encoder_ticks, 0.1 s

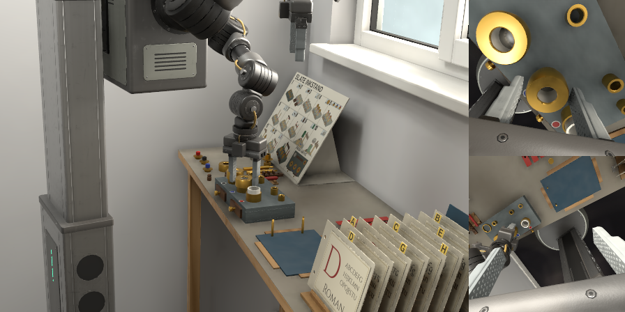R joints 143 15 -125 132 -43 28 -132, 380 -136 457, 0 0 -100, -45 -89 0, 110. L joints 70 9 -112 103 -70 -25 36, 371 76 75, 0 0 -100, 55 -84 0, 58. Torso joints 895. Base. Camera -502 -1456 701, 46 84 -30, 88 -47 3
3680,2223,621,3545,1553,2361,551,110,2842,2152,776,3220,1255,1761,2463,58,895,0,0,2048

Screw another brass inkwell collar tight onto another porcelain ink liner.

3679,2223,620,3546,1554,2359,551,110,2838,2152,781,3217,1249,1758,2796,58,896,0,0,2048
